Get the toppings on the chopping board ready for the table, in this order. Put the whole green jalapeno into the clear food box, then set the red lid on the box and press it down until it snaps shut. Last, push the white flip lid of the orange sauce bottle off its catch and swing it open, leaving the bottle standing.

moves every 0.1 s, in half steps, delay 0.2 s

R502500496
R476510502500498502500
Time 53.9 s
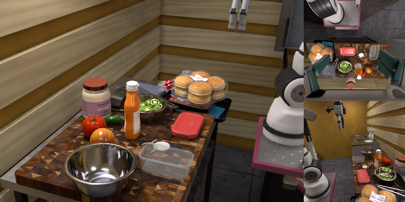C525 R564555506500600500467500406120e647517524

R437526514502496502500
R414536523502494502500
R408538522502494504500
R410536522502494506500
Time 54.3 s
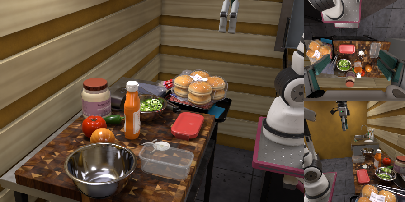C525 R555559509499600500469500405120e642516524

R410538524502494506500
R410538526502494506500
R408536524500494506500
R406536524500494506500
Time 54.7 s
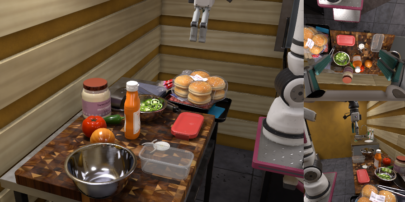C525 R535567515496600501473500404120e626514525

R408538524502492506500
R410538524502494506500
R408538524502494506500
R408536526502494506500
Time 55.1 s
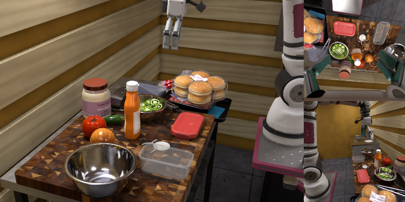C525 R514575521494600501478500402120e608516526

R408536524502494506500
R408538524502494506500
R408538524502494506500
R408536524502494506500
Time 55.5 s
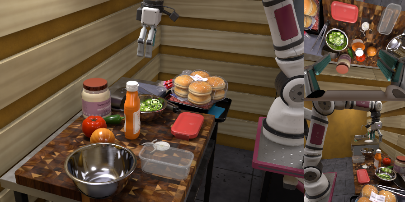C525 R494583527491600502483500401120e590521528

R410536524502494506500
R433528518502494506500
R472512506
hold
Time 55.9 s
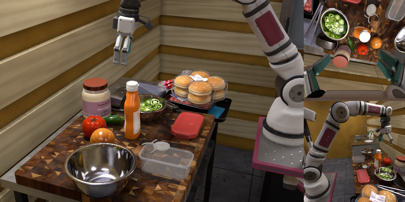C525 R474592533488599502487500401120e572531531

hold
R502498498
hold
hold
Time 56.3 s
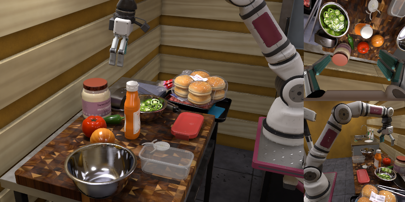C525 R472592534486599502488501401120e569533531

hold
hold
hold
R502498494
R504498492
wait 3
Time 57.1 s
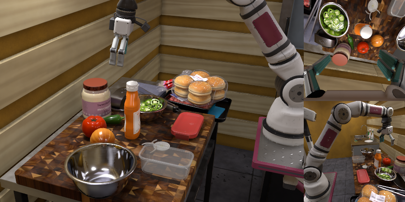C525 R473592533486599502488501401120e569532531

R499542516498488502472
R496584532496474506460
R496602536496468506460
R496596528496468506460
R495600524498476506475
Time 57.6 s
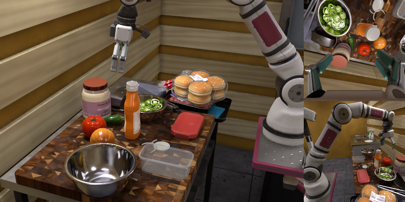C525 R472601537485599499498499400102e569533534

R493600516500488504500
R492600503500496502500
R490598497
R492576494
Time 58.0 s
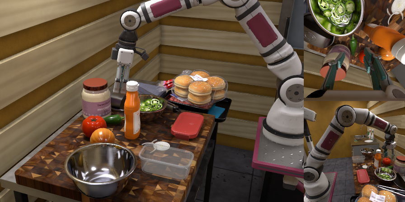C525 R470623543482598495515497401053e565536540

R495550492
R498522494
hold
hold
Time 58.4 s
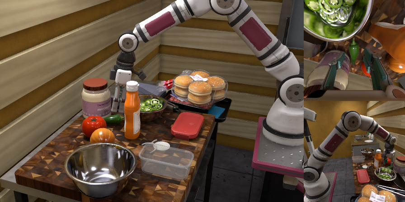C525 R468641543482598494516497401053e559542541

hold
R498520496
R496540496
R496546496
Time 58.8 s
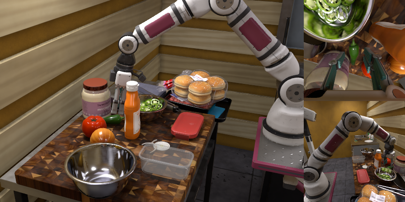C525 R468642542481598494516497401053e559542541

R496538494
R496536494
R496532496
R500520496
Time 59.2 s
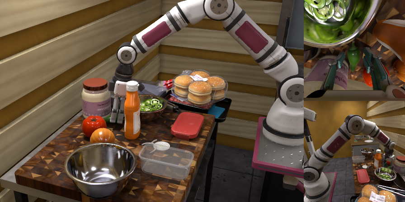C525 R466651542482598494516497401053e555547542

hold
hold
R500498498500500500467
hold
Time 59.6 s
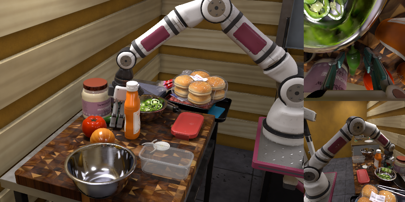C525 R466655542482598494516497401053e553549542

hold
hold
hold
hold
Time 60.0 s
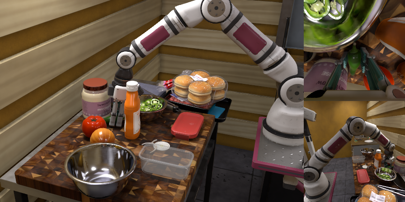C525 R466655542482598494516497401031e553549542

R506472500
R510442501
R512416503
R514406503
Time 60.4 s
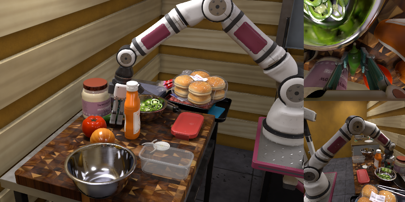C525 R466651542481598494516497401031e554548542

R514398505
R514398505
R514396507
R516398505
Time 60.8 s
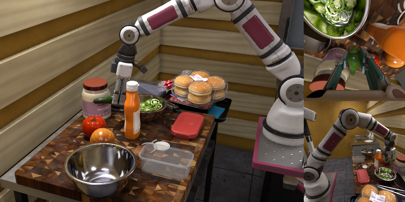C525 R469630543481598494516497401031e562539541

R518396499
R521400489
R530418466500506498500
R542440440500512496500
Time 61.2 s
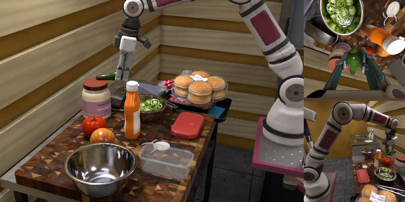C525 R473607544481598494516497401031e570533540

R551466421502516496500
R552490413502516496500
R552502407500518496500
R552504407500518496500
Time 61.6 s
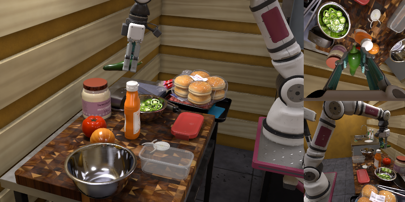C525 R482597531483598497506498400031e579526534

R552504407500516494500
R552508407500516494500
R552516409500518496500
R552524409500518496500
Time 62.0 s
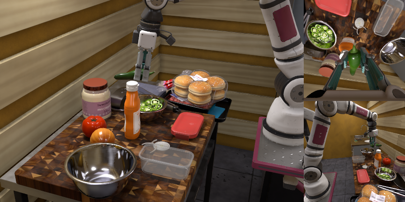C525 R493598511486599499493498400031e587523526

R550536413500514496500
R545546419500512498500
R543558423500512498500
R540566430500510496500
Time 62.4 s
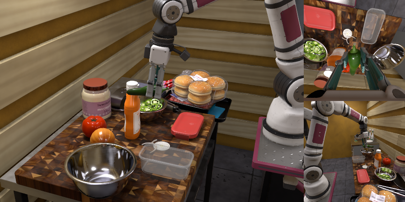C525 R504604492489599501480499402031e590521520

R540572432500510496500
R538574432500510498500
R536574434500510498500
R536568440500510498500
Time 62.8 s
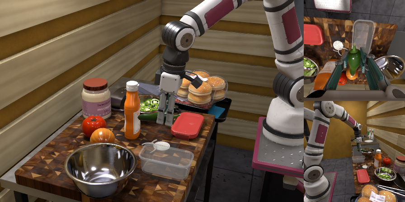C525 R512619477491600503472500404031e588523514

R522542461
hold
R502500498
hold
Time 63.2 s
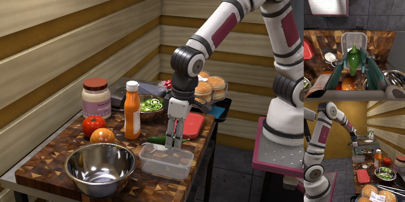C525 R517631467492600503467501406031e584526508

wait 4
R500500498
hold
R500500498
R500500498
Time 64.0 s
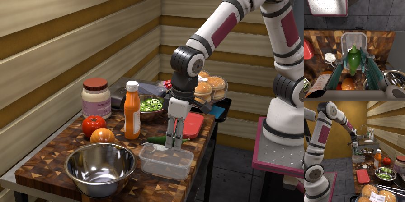C525 R517631467492600503467500406031e584526508

hold
R500506498
R500532498500502500500
R498560498500504500500
R498564498
R500558498
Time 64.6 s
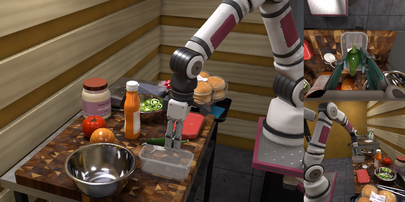C525 R517634467492600503467500406031e582527507

R502554498
R502548498500500502510
R502530498500500500507
hold
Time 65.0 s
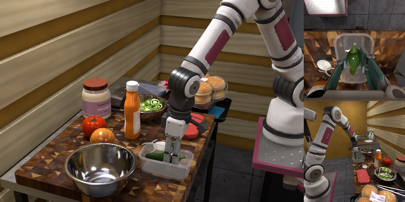C525 R516648467492600503465500406031e576531504

hold
hold
hold
R502476496
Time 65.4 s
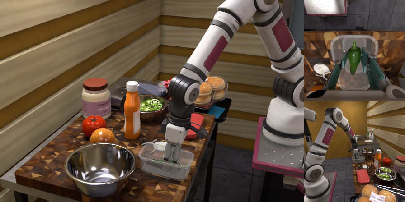C525 R516651467492600503465500406038e574532503

R500452496
R500442496
R502444498500500500540
R502436498499500492540
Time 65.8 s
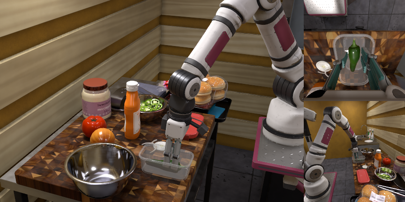C525 R516646467492600503465500406038e577530504

R504432498495500484540
R504458498497500488540
R502486498498500494540
R500502496500500498540
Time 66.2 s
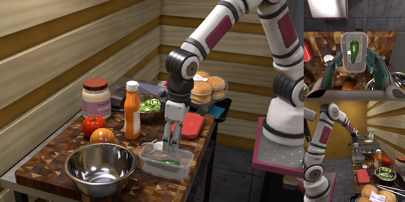C525 R517632467498600501465500406077e581527509

R500502496500500500540
R502500496500500500535
hold
hold
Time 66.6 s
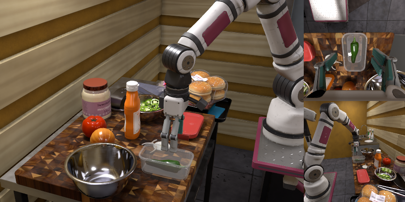C525 R517630467500600500465500406106e581527509

hold
hold
R507502520500484500500
R513502545500468500500
R515502553500464500500
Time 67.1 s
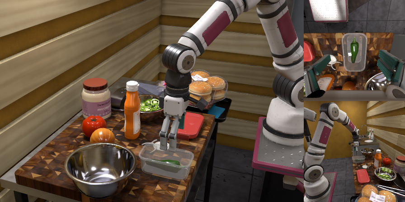C525 R517630468500600500467500406120e581527509

R515502551502462500500
R515502551502462500500
R515504553500464500500
R515504551500464500500
